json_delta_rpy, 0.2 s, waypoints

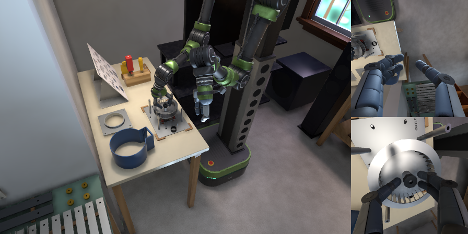R 483 2 915, -28 3 -96, -95 11 29, 34, tips 0 -26 146, 12 24 147, -12 25 146. L 483 421 1209, 0 0 -100, 23 97 0, 25, tips 0 22 146, 12 -20 147, -12 -20 147. Base. Camera 852 984 1867, -29 -64 -71, -91 40 1

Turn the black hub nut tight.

{"right": {"position": {"x": 0.5, "y": 0.1, "z": 0.0}, "rotation": {"roll": 0.0, "pitch": -0.2, "yaw": -0.2}, "grip": 0.19, "thumb": {"thumb_x": 0.0, "thumb_y": 6.0, "thumb_z": 0.0}, "index": {"index_x": 0.0, "index_y": -5.0, "index_z": 0.0}, "middle": {"middle_x": 0.0, "middle_y": -4.0, "middle_z": 1.0}}, "left": {"position": {"x": 0.4, "y": 0.3, "z": 0.0}, "rotation": {"roll": 0.1, "pitch": 0.0, "yaw": -0.5}, "thumb": {"thumb_x": 0.0, "thumb_y": 0.7, "thumb_z": -0.2}, "index": {"index_x": 0.0, "index_y": 0.1, "index_z": 0.0}, "middle": {"middle_x": 0.0, "middle_y": -0.7, "middle_z": -0.1}}, "base": {"forward": -0.2, "left": 0.1, "turn_left": 0.0}}
